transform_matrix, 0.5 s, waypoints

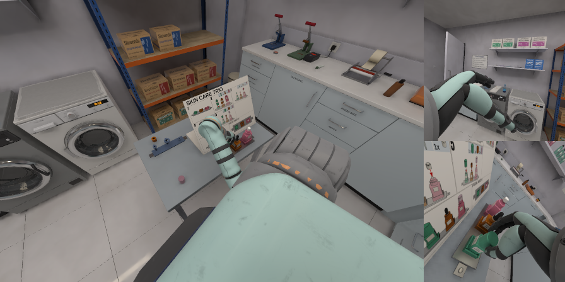R 273 -430 94, 1 0 -100, -36 -93 0, 27, tips 7 20 104, 22 59 106, 6 61 106. L 285 453 470, 65 -61 -46, -76 -51 -40, 81, tips 13 10 103, 18 -89 104, 3 -89 105. Base. Head -49 51. Camera 44 -56 657, 41 -47 -78, -75 -66 1
right matrix: 0.933 -0.359 0.008 0.273 -0.359 -0.934 -0.004 -0.430 0.009 0.001 -1.000 0.094; gripper: 0.027; thumb: 0.007 0.020 0.104; index: 0.022 0.059 0.106; middle: 0.006 0.061 0.106
left matrix: -0.006 -0.762 0.648 0.285 -0.610 -0.511 -0.606 0.453 0.792 -0.399 -0.462 0.470; gripper: 0.081; thumb: 0.013 0.010 0.103; index: 0.018 -0.089 0.104; middle: 0.003 -0.089 0.105
base: 0.000 0.000 0.000
head: -0.848 0.891

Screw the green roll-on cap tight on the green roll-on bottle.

right matrix: 0.947 -0.322 0.005 0.272 -0.322 -0.947 -0.002 -0.429 0.005 0.000 -1.000 0.094; gripper: 0.035; thumb: 0.012 0.016 0.105; index: 0.020 0.063 0.105; middle: 0.005 0.063 0.105
left matrix: -0.006 -0.761 0.648 0.284 -0.610 -0.511 -0.606 0.454 0.792 -0.399 -0.461 0.470
head: -0.847 0.891
